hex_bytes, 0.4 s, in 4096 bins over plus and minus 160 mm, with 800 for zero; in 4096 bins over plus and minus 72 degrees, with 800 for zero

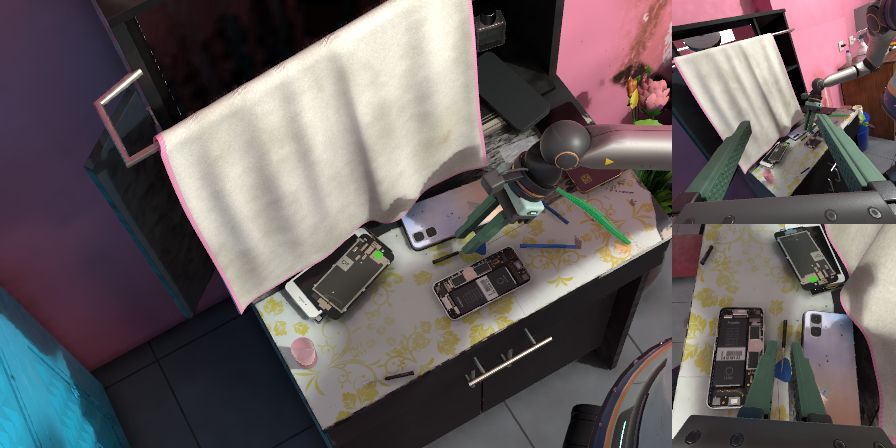R 22 1479 687, -60 77 -22, -35 0 94, 16. L -117 1168 245, 24 7 97, 94 24 -25, 80. Camera 1518, -11 89 44, 99 12 0

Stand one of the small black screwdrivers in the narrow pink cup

7DF7FF826800800800CD4800800800800800800000
